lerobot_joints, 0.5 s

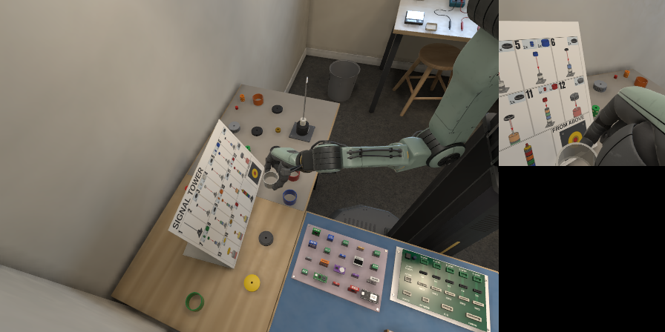R joints -30 -13 120 -33 -80 88, 488 120 158, 32 26 -91, 63 -78 -1, 29, tips 19 22 149, 20 88 150, 8 53 77, -13 50 69. Torso joints 767. Base. Camera 327 593 960, 26 -51 -82, -94 -32 -9
{"j1.pos": -30.5, "j2.pos": -12.7, "j3.pos": 120.0, "j4.pos": -33.5, "j5.pos": -80.1, "j6.pos": 87.8, "grip.pos": 25, "thumb_x.pos": 19.3, "thumb_y.pos": 22.2, "thumb_z.pos": 148.5, "index_x.pos": 19.6, "index_y.pos": 88.2, "index_z.pos": 149.8, "middle_x.pos": 8.0, "middle_y.pos": 52.9, "middle_z.pos": 77.0, "ring_x.pos": -13.4, "ring_y.pos": 50.2, "ring_z.pos": 68.8, "t1.pos": 767.4, "forward.pos": 0.0, "left.pos": 0.0, "turn_left.pos": 0.0}

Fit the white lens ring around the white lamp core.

{"j1.pos": -8.6, "j2.pos": -12.7, "j3.pos": 131.8, "j4.pos": -20.7, "j5.pos": -80.8, "j6.pos": 63.3, "grip.pos": 13, "thumb_x.pos": 20.2, "thumb_y.pos": 32.7, "thumb_z.pos": 147.5, "index_x.pos": 20.7, "index_y.pos": 77.9, "index_z.pos": 148.9, "middle_x.pos": 8.0, "middle_y.pos": 53.2, "middle_z.pos": 76.8, "ring_x.pos": -13.4, "ring_y.pos": 52.2, "ring_z.pos": 67.8, "t1.pos": 767.4, "forward.pos": 0.1, "left.pos": 0.0, "turn_left.pos": 0.0}
